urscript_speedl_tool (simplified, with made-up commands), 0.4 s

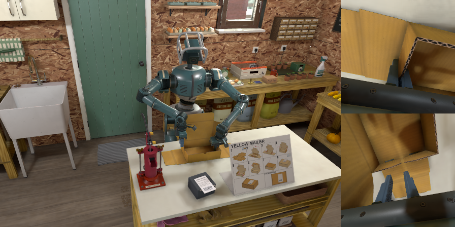R 105 992 1318, 4 100 2, 16 1 -99, 25. L 356 1073 1365, -4 98 19, -97 0 -23, 3. Base. Camera 1090, 2 50 87, 100 -3 0

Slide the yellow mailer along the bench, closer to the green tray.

right: speedl(in_tool([-0.047, 0.021, -0.001, 0.04, 0.08, 0.67]), a=5)
right: rq_move(229)
left: speedl(in_tool([-0.118, -0.037, 0.027, -0.06, 0.00, -0.32]), a=5)
left: rq_move(255)
set_base([0.000, 0.000, 0.000])
